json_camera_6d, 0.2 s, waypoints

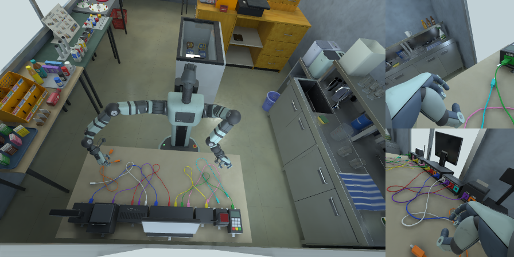R -587 233 1242, 34 39 86, 32 81 -49, 13, tips 14 22 90, 15 57 91, 5 37 62, -8 34 55. L 234 294 1290, -11 85 52, -99 -6 -10, 22, tips 14 -16 90, 14 -63 91, 6 -36 62, -8 -34 56. Base. Camera 1336, 12 -55 -83
{"right": {"position": [-0.587, 0.233, 1.242], "rotation": [0.885, -0.439, -0.153, 0.316, 0.811, -0.493], "gripper": 0.013, "thumb": [0.014, 0.022, 0.090], "index": [0.015, 0.057, 0.091], "middle": [0.005, 0.037, 0.062], "ring": [-0.008, 0.034, 0.055]}, "left": {"position": [0.234, 0.294, 1.290], "rotation": [0.055, 0.524, -0.850, -0.993, -0.063, -0.103], "gripper": 0.022, "thumb": [0.014, -0.016, 0.090], "index": [0.014, -0.063, 0.091], "middle": [0.006, -0.036, 0.062], "ring": [-0.008, -0.034, 0.056]}, "base": [0.000, 0.000, 0.000]}

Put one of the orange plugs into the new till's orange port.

{"right": {"position": [-0.591, 0.234, 1.244], "rotation": [0.884, -0.441, -0.157, 0.316, 0.809, -0.496], "gripper": 0.013, "thumb": [0.015, 0.022, 0.090], "index": [0.015, 0.057, 0.091], "middle": [0.005, 0.037, 0.061], "ring": [-0.008, 0.034, 0.055]}, "left": {"position": [0.230, 0.291, 1.289], "rotation": [0.060, 0.521, -0.851, -0.992, -0.062, -0.108], "gripper": 0.022, "thumb": [0.014, -0.016, 0.090], "index": [0.014, -0.064, 0.091], "middle": [0.006, -0.036, 0.062], "ring": [-0.008, -0.034, 0.056]}, "base": [-0.012, -0.031, -0.023]}
